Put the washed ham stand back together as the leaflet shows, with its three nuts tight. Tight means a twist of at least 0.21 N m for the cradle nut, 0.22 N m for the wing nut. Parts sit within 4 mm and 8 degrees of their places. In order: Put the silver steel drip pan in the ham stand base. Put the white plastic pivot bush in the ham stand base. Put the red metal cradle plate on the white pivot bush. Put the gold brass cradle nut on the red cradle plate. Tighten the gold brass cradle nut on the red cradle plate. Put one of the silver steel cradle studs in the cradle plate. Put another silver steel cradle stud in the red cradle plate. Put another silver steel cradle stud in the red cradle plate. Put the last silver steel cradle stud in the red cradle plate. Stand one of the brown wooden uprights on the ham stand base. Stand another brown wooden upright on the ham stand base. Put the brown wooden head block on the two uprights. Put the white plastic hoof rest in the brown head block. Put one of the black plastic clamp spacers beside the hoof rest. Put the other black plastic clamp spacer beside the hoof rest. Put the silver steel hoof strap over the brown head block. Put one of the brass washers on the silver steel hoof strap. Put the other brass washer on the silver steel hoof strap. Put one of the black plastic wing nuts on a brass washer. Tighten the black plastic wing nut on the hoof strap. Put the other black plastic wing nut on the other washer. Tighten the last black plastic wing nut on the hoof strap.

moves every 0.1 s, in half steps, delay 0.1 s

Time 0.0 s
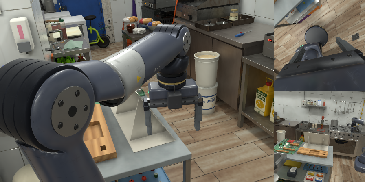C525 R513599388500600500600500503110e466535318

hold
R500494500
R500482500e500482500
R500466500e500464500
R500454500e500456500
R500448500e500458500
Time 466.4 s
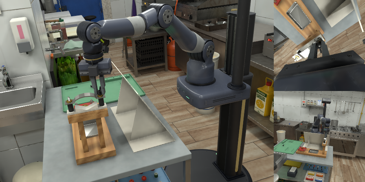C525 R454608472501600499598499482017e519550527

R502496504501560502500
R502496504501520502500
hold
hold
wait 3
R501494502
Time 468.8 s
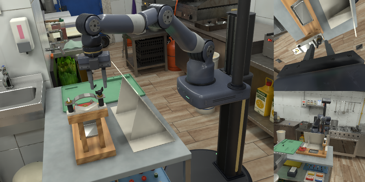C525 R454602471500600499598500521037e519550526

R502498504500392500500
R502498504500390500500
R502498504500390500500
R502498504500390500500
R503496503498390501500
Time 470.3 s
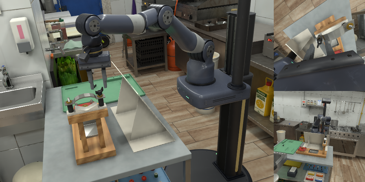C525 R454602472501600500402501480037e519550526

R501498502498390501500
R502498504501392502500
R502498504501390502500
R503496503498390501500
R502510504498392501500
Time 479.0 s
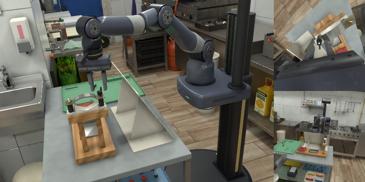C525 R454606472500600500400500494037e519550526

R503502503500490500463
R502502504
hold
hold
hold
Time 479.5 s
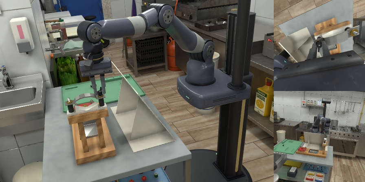C525 R454608472500600500403500477020e519550526

hold
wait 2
R502498504500544500500
R502498504500590500500
R502498504500606500500
R502498504500606500500
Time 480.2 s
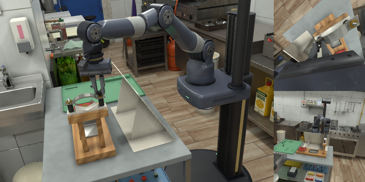C525 R454608472500600500401500510016e519550526

R502498504500604500500
R502498504498606501500
R502498504498604501500
R502498504500606500500
R501498502500608500500
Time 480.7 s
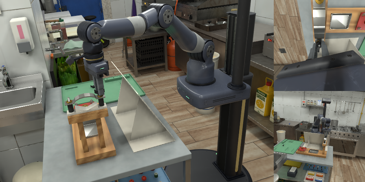C525 R454608472500600500455501589016e519550527

R501498502500606500500
R502498504500604500500
R502498504500606500500
R502498504500606500500
R502496504500604500500
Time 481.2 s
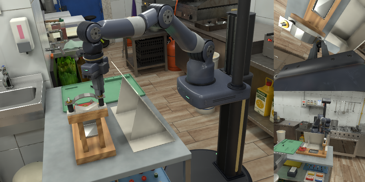C525 R454608471501600500552500585016e519550526

R502496504500606500500
R502496504500606500500
R502496504500606500500
R502496504500604500500
R502496504500606500500
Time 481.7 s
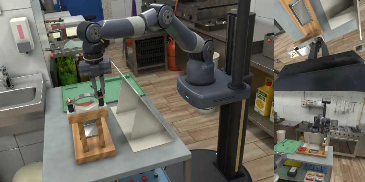C525 R454608471501600499600499502016e519550527

R502496504500600500500
R502496504500562500500
hold
hold
hold
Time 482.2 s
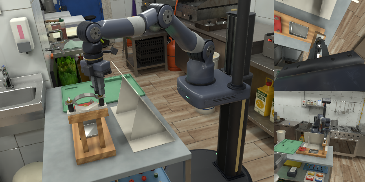C525 R454608472501600499579499439016e519550527

hold
hold
R503496501
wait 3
R502494504500500500521
hold
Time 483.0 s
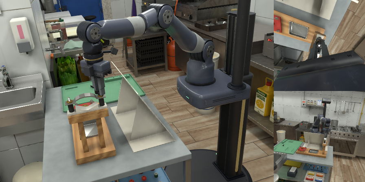C525 R454608471501600499579499439016e519550527

hold
R502500504
hold
hold
R502486504498476501500
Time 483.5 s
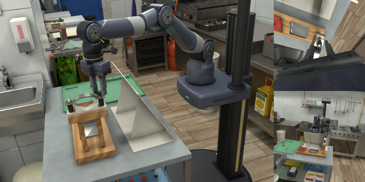C525 R454608471501600499579499439037e519550526

R503464503499432503500
R503460503501402502500
R503476503500390500500
R502494504500390500500
R500498504500390500500
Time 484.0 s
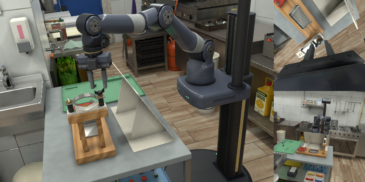C525 R454602471500600499600500500037e519550526

R502498504500390500500
R502498504500390500500
R502498504500392500500
R501498502500390500500
R501498502498390501500
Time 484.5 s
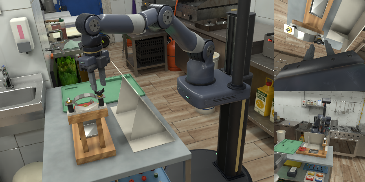C525 R454602472501600500559500581037e519550526

R503498503498392501500
R502498505500390500500
R502498504501392502500
R501498502501390502500
R503496503500390500500
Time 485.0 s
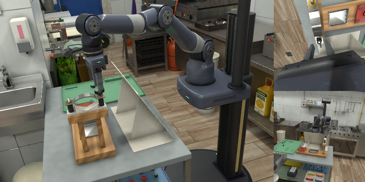C525 R454602472500600500451501587037e519550526

R502498504500392500500
R502498504500392500500
R502498504500390500500
R502498504500390500500
R502498504498390501500
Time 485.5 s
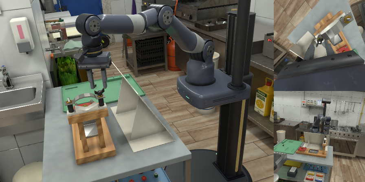C525 R454602471501600500400501501037e519550526

R502498504498392501500
R502496504501392502500
R501498502501392502500
R503498501500390500500
R502498504500390500500
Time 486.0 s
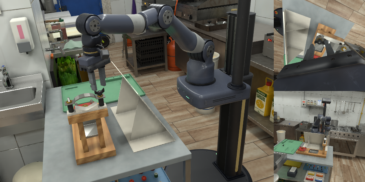C525 R454602472500600500440500420037e519550526

R502510504498390501500
R502532504498390501500
R502534504500416500500
R501516502500460500500
R503502503498490501463
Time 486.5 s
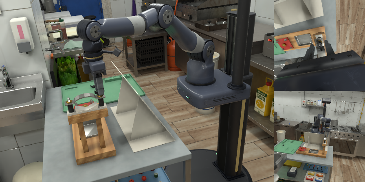C525 R454607472501600499537499407037e519550526

hold
R502496504
hold
hold
hold
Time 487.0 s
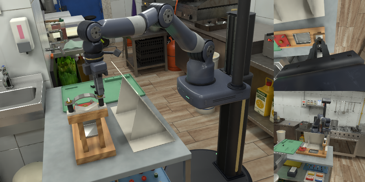C525 R454608472500600499546499411018e519549527

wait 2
R501500502500544500500
R501500502500586500500
R502500504502600499500
R502500504502602499500
R502498504500604500500
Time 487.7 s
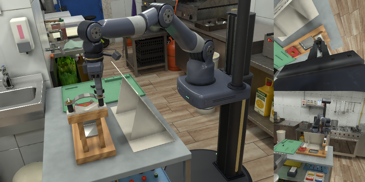C525 R454608471500600499507499400017e519549527

R502498504500602500500
R502498504500602500500
R502498504500602500500
R502498504499602498500
R502498504499602498500
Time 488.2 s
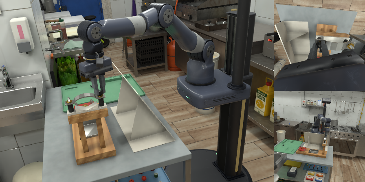C525 R454608471500600499415500447017e519549527

R502498504500604500500
R502498504500604500500
R502498504499602498500
R502498504499602498500
R502498504499602498500
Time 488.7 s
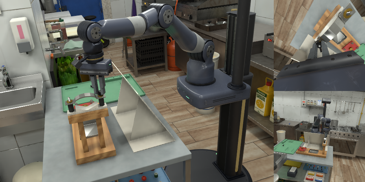C525 R454608471500600500405500531017e519550527

R503498503500600500500
R503498503500602500500
R503498503499602498500
R502498504499602498500
R502498504500602500500
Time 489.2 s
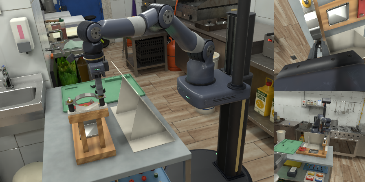C525 R454608471501600500482500598017e519550526

R502498504500604500500
R502498504498602501500
R501498502498600501500
R503498501500600500500
R501498502500602500500
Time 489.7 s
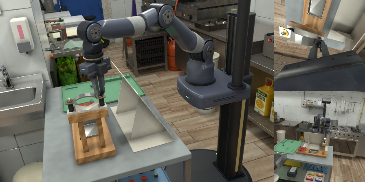C525 R454608472501600500571500570017e519550527

R502498504498602501500
R502498504498602501500
R502496504500602500500
R501496502500602500500
R502498504500596500500
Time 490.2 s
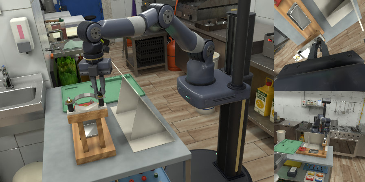C525 R454608471501600500598499481017e519550527

R502498504500560500500
hold
R502496504500502500500
hold
R502498504500500500520
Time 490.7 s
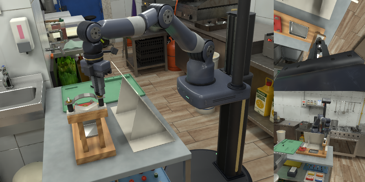C525 R454608471501600499579499439017e519550527

hold
hold
hold
R502494504500492500500
R502474504500452500500
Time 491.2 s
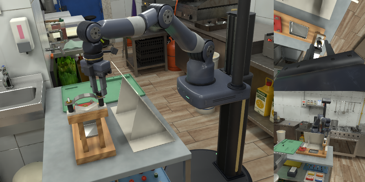C525 R454608471501600499580499440037e519550527

R503456503498408501500
R503468503498386501500
R502488504501384502500
R502498504501384502500
R503498503500384500500
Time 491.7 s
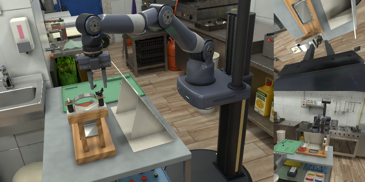C525 R454602471500600499597500526037e519550526

R502498504500384500500
R502498504500384500500
R502498504500384500500
R502498504500384500500
R502498504500382500500
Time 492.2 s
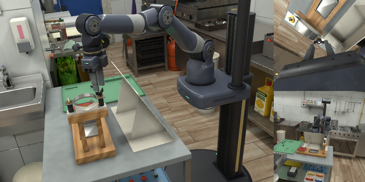C525 R454602471501600500519500598037e519550526

R502498504500384500500
R502498504498384501500
R502498504498384501500
R502496504501384502500
R503498501501386502500
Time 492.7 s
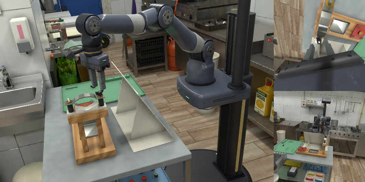C525 R454602472501600499420501560037e519550526

R503498501500384500500
R502498504500382500500
R502498504500386500500
R502496504500384500500
R502498504498384501500
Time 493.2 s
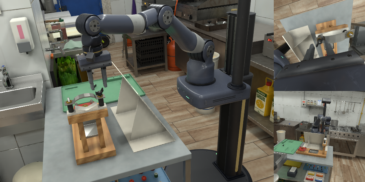C525 R454602471501600500410501456037e519550526

R502498504499384503500
R502496504501384502500
R502500504500384500500
R501522502500386500500
R502538504498392501500
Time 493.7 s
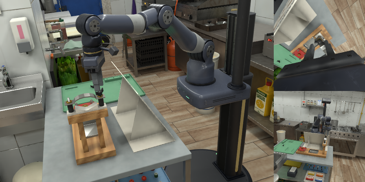C525 R454602471500600500489500401037e519550526

R503528503498432501500
R502506504500476500463
R501498502
hold
hold
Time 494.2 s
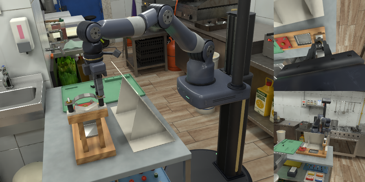C525 R454608471501600500541499409022e519550526

hold
hold
hold
hold
R502498504498540501500
R502498504498580501500
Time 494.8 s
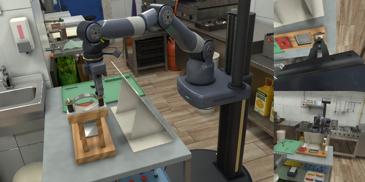C525 R454608471501600499536499407016e519550526

R502498504500592500500
R501498502500592500500
R502498504500594500500
R502498504500592500500
R502498504500592500500
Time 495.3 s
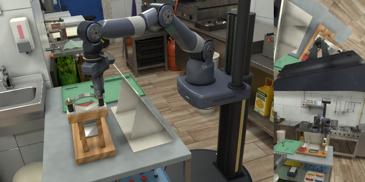C525 R454608471500600499459499409016e519549527

R502498504500594500500
R502498504502594499500
R502496504502594499500
R502496504500592500500
R502498504500592500500
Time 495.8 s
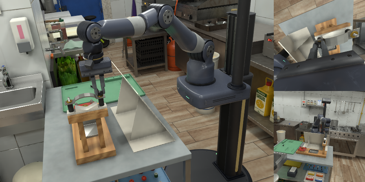C525 R454608471500600500402500483016e519550526

R502496504500594500500
R502496504500586500500
R502496504500554500500
hold
hold
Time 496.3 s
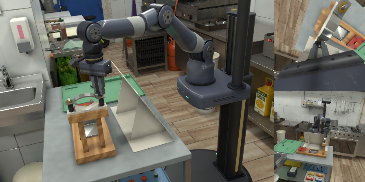C525 R454608471501600500413501549016e519550526

hold
R503496503500518500500
R503496503500536500500
R502496504500540500500
R502498504500540500500
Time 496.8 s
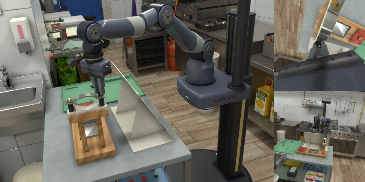C525 R454608471501600500420501560016e519550526

R502498504500542500500
R502496504500540500500
R502496504500540500500
R502496504500540500500
R502496504500540500500
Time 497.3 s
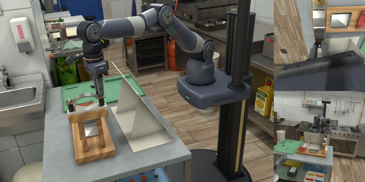C525 R454608472501600499449501586016e519550527

R501498502501542502500
R501498502501542502500
R503496503500540500500
R502496504500540500500
R502496504500540500500
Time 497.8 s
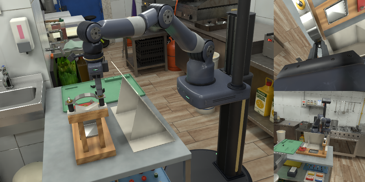C525 R454608471501600500486500599016e519550526

R502496504500540500500
R502496504500542500500
R502496504500542500500
R502496504500540500500
R502496504500540500500
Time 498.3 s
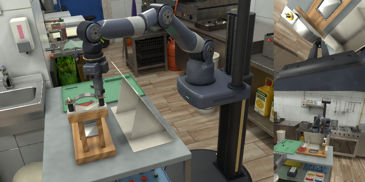C525 R454608471501600499524500597016e519550527

R502496504500540500500
R502496504500530500500
R503496503500520500500
R503496503501516502500
R502498504500500500500
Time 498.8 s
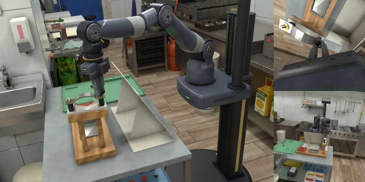C525 R454608471501600499553501585016e519550527

hold
hold
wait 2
R503498501500506500500
R503498501500514500500
R502498504500518500500
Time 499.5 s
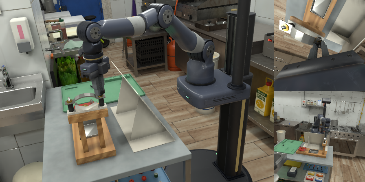C525 R454608471501600499553501585016e519550527

R502498504500520500500
R502498504500516500500
R502498504500510500500
R502498504500508500500
R502498504500510500500
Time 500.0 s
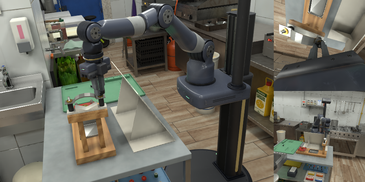C525 R454608471501600499563501578016e519550527

R502498504500498500500
hold
hold
hold
hold
R503498503498500501521
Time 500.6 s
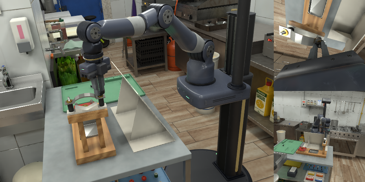C525 R454608471501600499564500577016e519550527

hold
R502496504500500500500
hold
hold
hold
